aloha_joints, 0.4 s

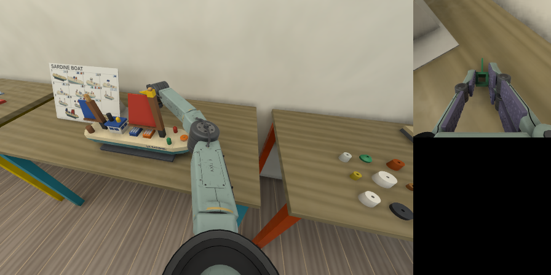R joints -11 85 -77 42 -101 50 -2, 926 501 840, 42 57 -71, 80 -60 -1, 21. Torso joints 599. Base. Head 12 44. Camera 237 18 1332, 70 15 -70, 21 -98 0
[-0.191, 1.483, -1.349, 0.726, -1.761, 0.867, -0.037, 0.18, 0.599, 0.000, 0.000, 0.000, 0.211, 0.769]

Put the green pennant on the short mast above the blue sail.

[-0.166, 1.562, -1.257, 0.792, -1.610, 1.024, -0.256, 0.00, 0.599, 0.000, 0.000, 0.000, 0.211, 0.770]
